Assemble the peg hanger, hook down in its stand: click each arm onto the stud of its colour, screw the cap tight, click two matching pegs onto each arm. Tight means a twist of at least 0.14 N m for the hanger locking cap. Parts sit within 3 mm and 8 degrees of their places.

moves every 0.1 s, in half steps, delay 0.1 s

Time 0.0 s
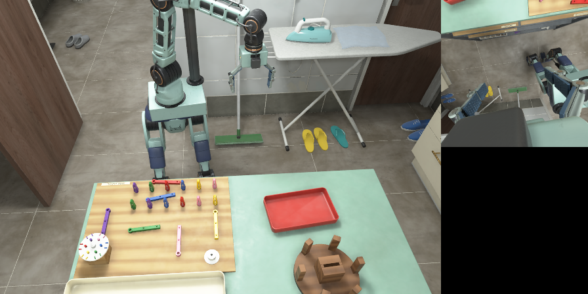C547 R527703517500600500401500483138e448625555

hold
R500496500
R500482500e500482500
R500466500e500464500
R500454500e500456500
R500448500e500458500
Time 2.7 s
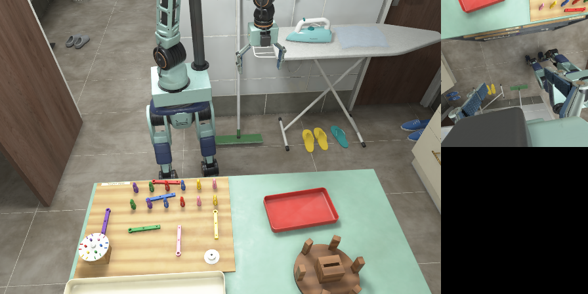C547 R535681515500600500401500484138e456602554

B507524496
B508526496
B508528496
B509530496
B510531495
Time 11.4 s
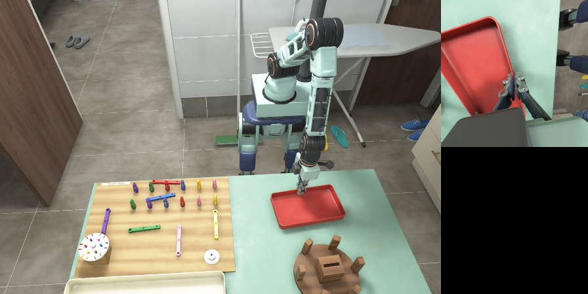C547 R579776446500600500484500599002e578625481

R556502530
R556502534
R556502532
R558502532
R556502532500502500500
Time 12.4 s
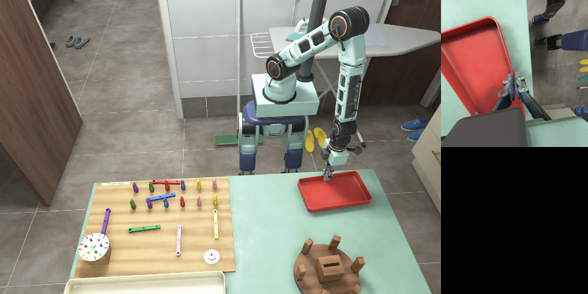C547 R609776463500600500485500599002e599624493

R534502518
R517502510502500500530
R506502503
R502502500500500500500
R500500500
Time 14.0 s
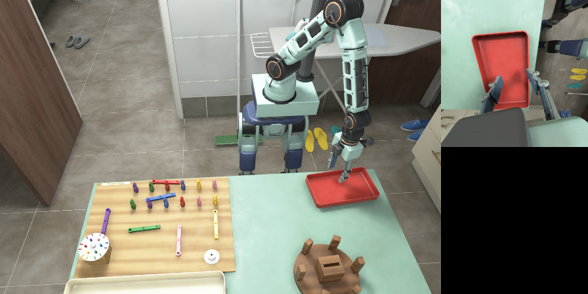C547 R611759451500600500462500593064e591617498

R458470376500444500500
R456472380500446500500
R456472380500446500500
R458474378500444498500
R458476378500444498500
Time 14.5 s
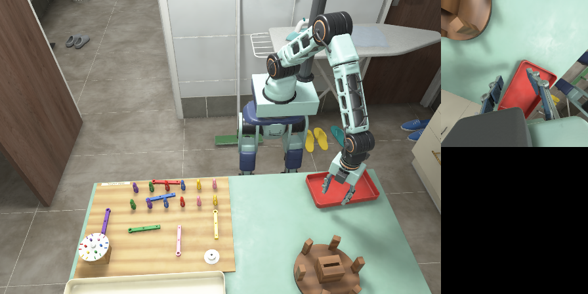C547 R599751418499600502421498561064e581625482

R456480376500442498500
R458488378500444498500
R461496386500448500500
R463502391498450498500
R472510411498460498500
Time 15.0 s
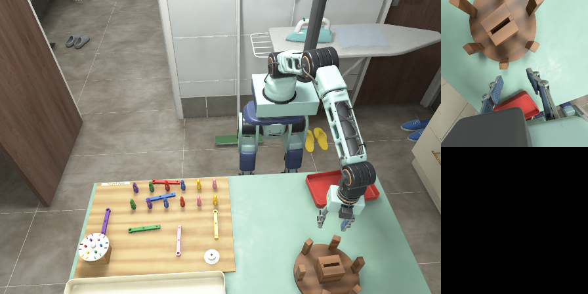C547 R587747386499600504401499512064e572645463

R476522432498470500500
R489522459498480500500
R498512482
hold
hold
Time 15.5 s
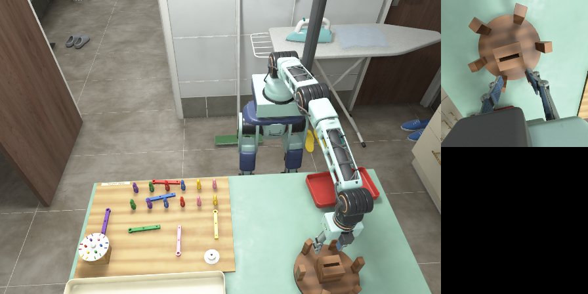C547 R582751370500600504401500487064e569666453

hold
hold
R502502502
R502510504
R502532504
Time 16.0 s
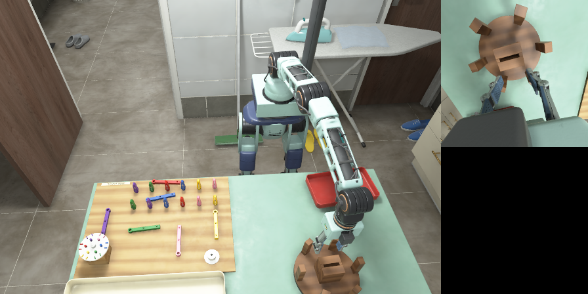C547 R582751371499600504401500488064e570665454

R500556502
R500570502
R500566502
R500552502
R500536502498502498500
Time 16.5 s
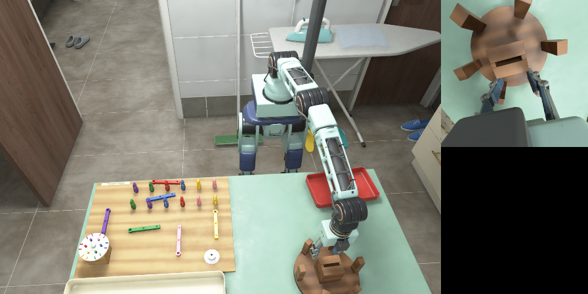C547 R583765371499600504401500488064e570670452

R499520506
R497506512
R498496514
R494494515
R489494513500496500500
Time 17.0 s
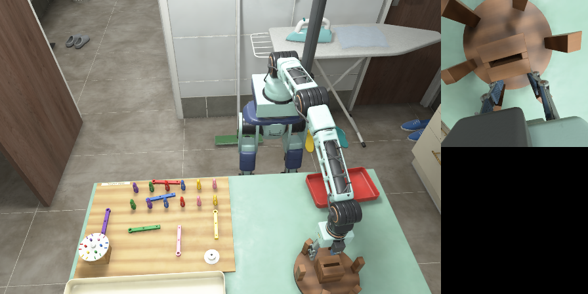C547 R582769374500600503401500488064e569667453

R486498518500494500500
R481498526502492502500
R474500537504490502500
R463502550504488502500
R458502557502490502500
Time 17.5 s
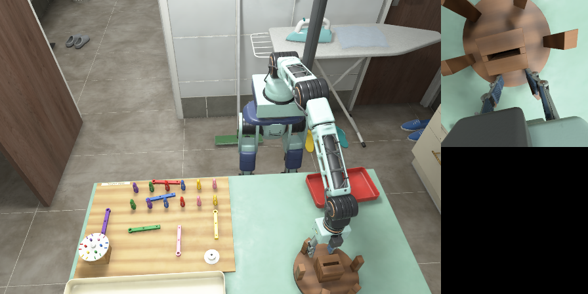C547 R579769378500600502402500480062e566659455

R460502557
R464502556
R464502558504500500500
R465502560
R464504558
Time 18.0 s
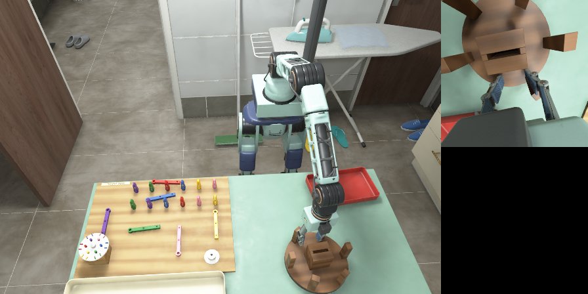C547 R573769388499600502403500476062e562649459

R465504560
R466504558
R466504558
R465504560
R465504560
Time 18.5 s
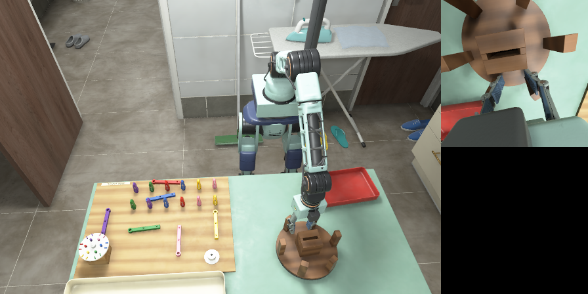C547 R566769400499600502403500475061e558640466

R465504560
R466504558
R466504558
R467504560
R465504560
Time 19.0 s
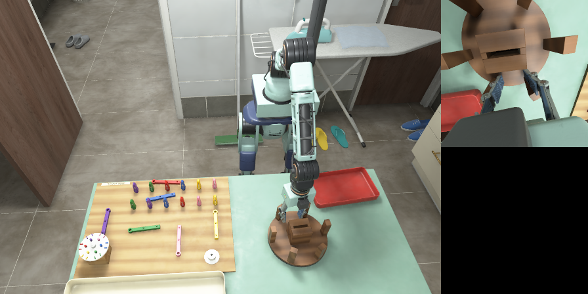C547 R560769411499600502403500475061e555634470

R465504560
R465504560
R467504562
R467504562
R467504562
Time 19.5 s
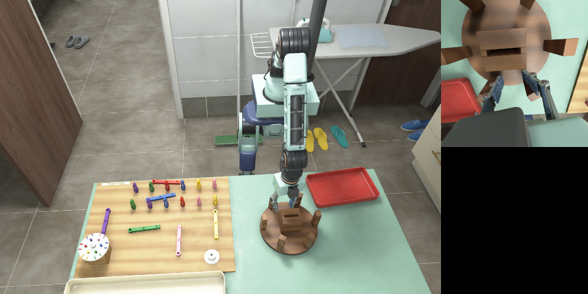C547 R554769422499600502403500475061e552629475

R467504562
R465502560
R465502560
R466502558
R475502545
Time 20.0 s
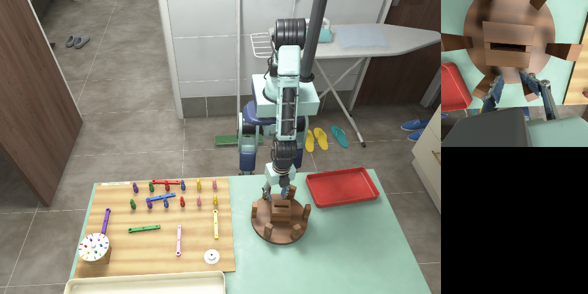C547 R547769435499600502403500474060e548624481

hold
hold
R482502532
R471502550
R468502558
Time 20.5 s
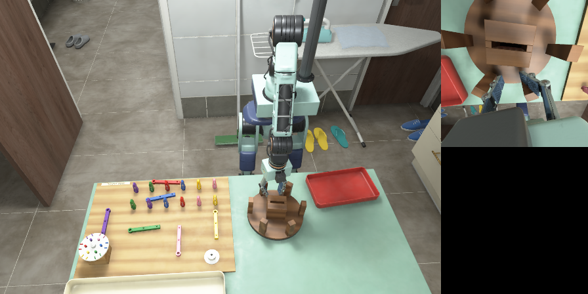C547 R544769439499600502404500474060e547622483

R475502547
R488502521
R500502502
R503502492
R503502488
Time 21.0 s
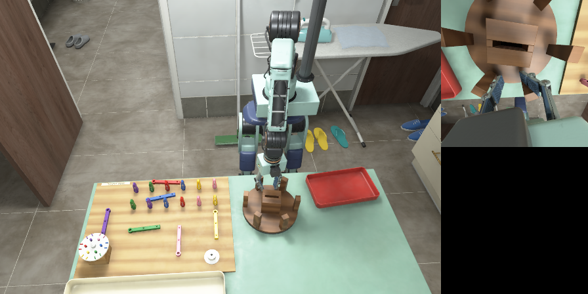C547 R542769444499600503403500475061e546622484

hold
hold
R503500494
hold
R503500492500502500492
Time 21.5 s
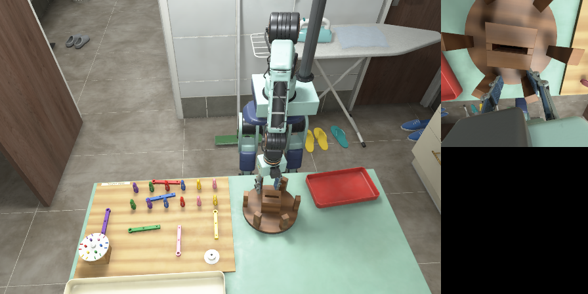C547 R542769443500600503403501476064e546622483

R498494486
R496482480
R496456486
R497430494
R500410498
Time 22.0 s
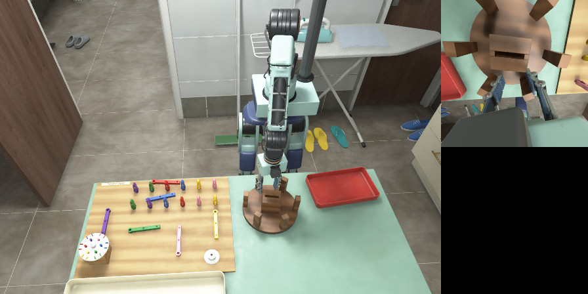C547 R541760440500600503403500476055e546618489

R500404498
R502410498
R502430500
R500460500
R498486498
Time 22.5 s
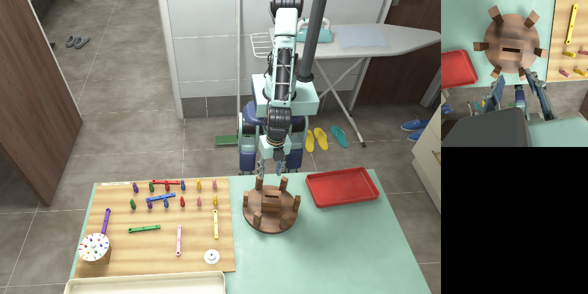C547 R542739440500600503403500476055e550610502

R500498498
R500500500
hold
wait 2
B500498500
B500495500
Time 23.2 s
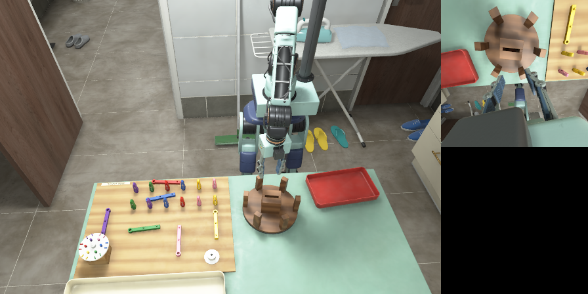C547 R541739440500600503403501476056e550610502

B500492500
B500488500
B500485500
B500481500
B500478500
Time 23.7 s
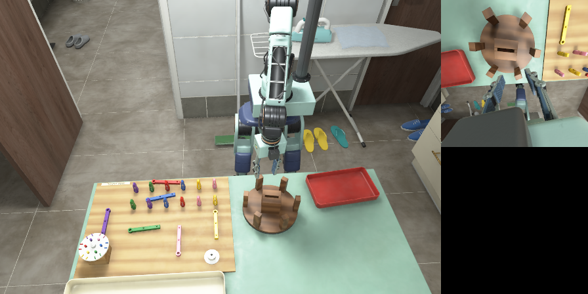C547 R536739440500600503403501476056e545610502

B500475500
B500473500
B500471500
B501468500
B501466500
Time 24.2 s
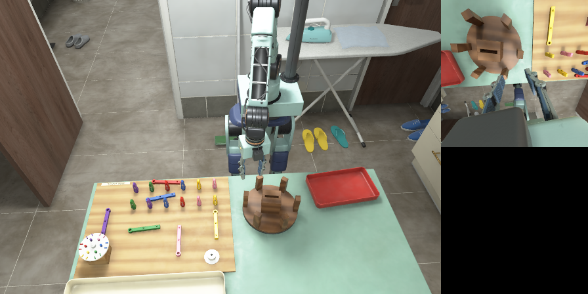C547 R521739439500600503403501476056e527610501

B500464500
B500463499
B500463499
B500462500
B500461500
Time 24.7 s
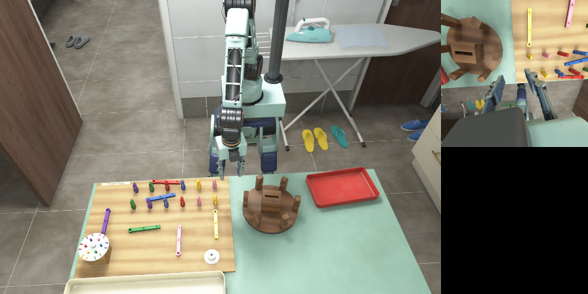C547 R503739438500600503403501477056e511610500

B500460500
B500461500
B500462500
B501463500
B501465500
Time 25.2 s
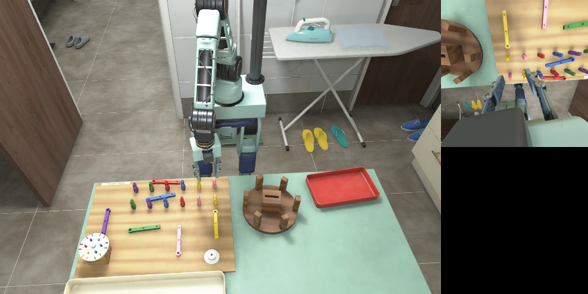C547 R479739437500600503403501477056e486610499

B500466500
B500468500
B500470500
B500472500
B500475500
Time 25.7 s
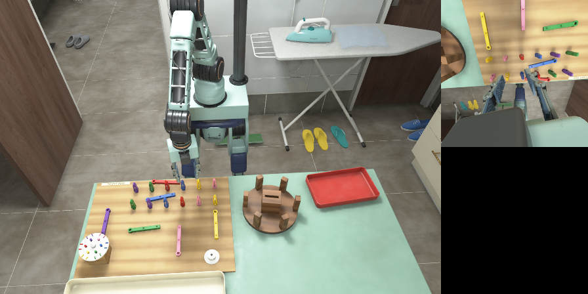C547 R463739437500600503403501477056e472610499

B500478499
B500481499
B500483500
B500486500
B500490500
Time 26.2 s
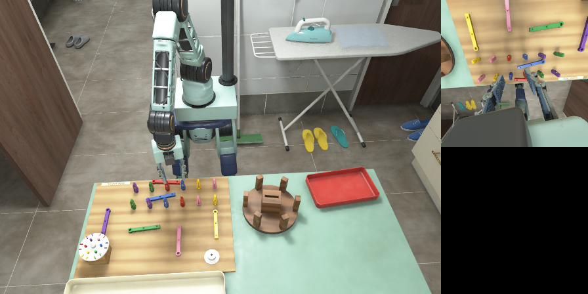C547 R451739436500600503403501477056e460610498

B500494500
hold
hold
hold
hold
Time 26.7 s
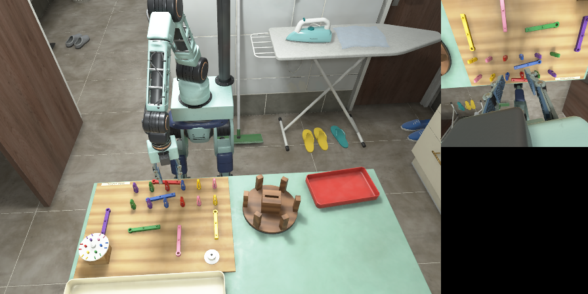C547 R448739436500600503403501477056e457610498

hold
R478504480498502500540
R453506457494504501540
R426510434490506499540
R410512418488508499540
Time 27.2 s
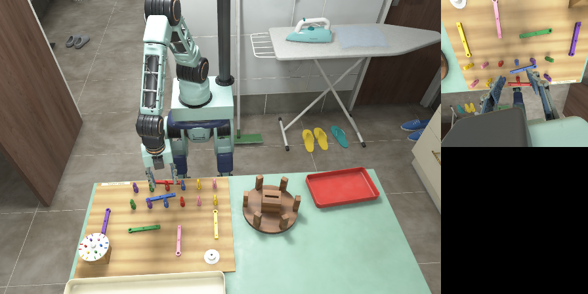C547 R439740427500600499402500479076e453613493

R403514413488508499540
R403514413488508499540
R403512413486510500535
R403512413486510500500
R403514413486508500500
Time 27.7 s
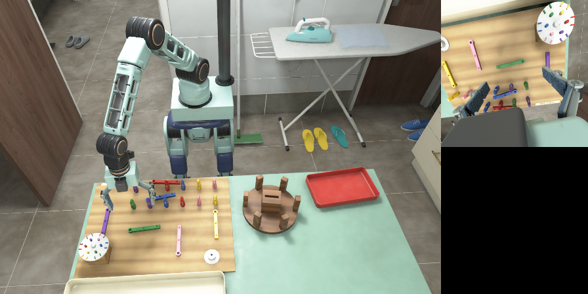C547 R415744406501599490401500487137e441623483

R403514413484508500500
R403516413484508500500
R407518414486508500500
R430528434488506499500
R453532457492504501500
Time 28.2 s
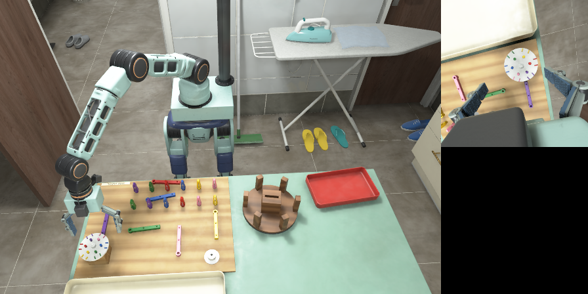C547 R389749382502598478400501495138e425648470

R479520478494502501500
hold
hold
R500500500
R500502500500500502486
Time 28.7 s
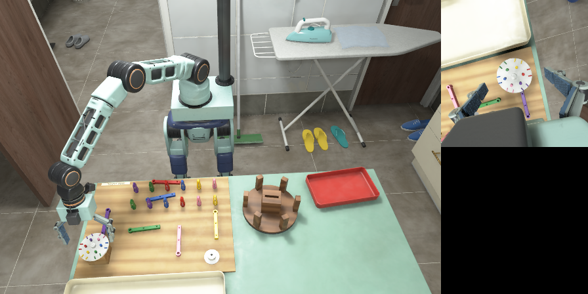C547 R386752379501597476400500495138e423652468

R502512502
R506524503
R504538504500502500500
R502542500
R500528498
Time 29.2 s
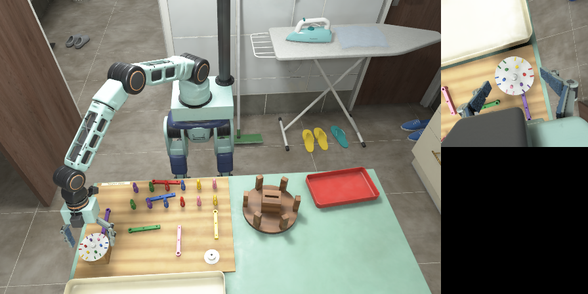C547 R387759380501597476400500496124e423654467

R500514500498500500460
R500504500498500500460
R500500500500500500460
R500500500500500500460
R500500500500500500460
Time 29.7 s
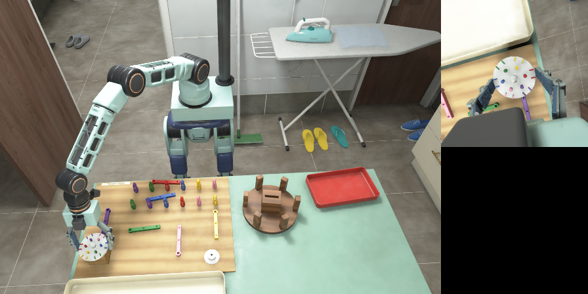C547 R387761379501597475400500496099e423655467

R500500500500500500490
R500496500500500502490
R500472500500500502490
R500440500
R500406502
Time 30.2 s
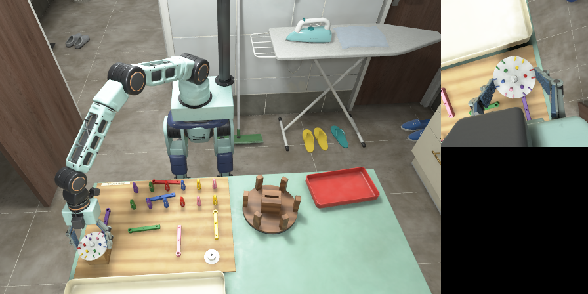C547 R387757379500597475400499496098e423653468

R506388503
R538398512
R575430521502502498500
R602462526
R617484533502504500500
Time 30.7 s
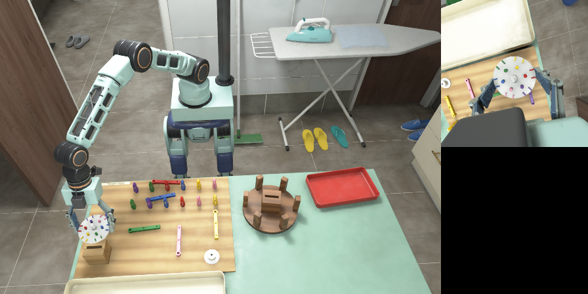C547 R397733383500597475400499498098e430637474

R621496536
R621496536500502500500
R619496534500504498500
R621496534502504498500
R623496534
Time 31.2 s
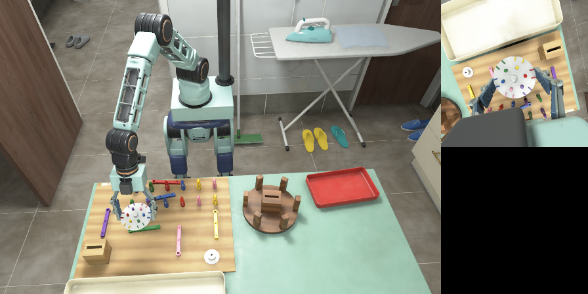C547 R434732393498597475400499501098e451619485

R621498536502504500500
R619498536
R623496536500504498500
R623496534
R621496534502502500500
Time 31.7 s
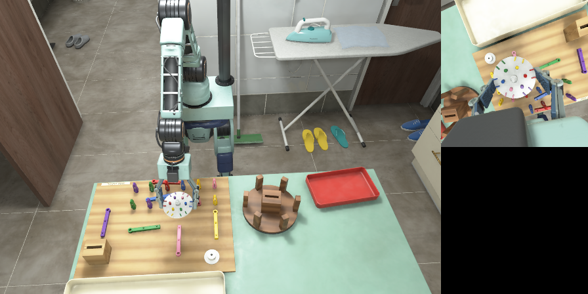C547 R467731403498597475400499505098e467612492

R621496534502504500500
R621498534
R621498534500504498500
R621498536
R623496536500502500500
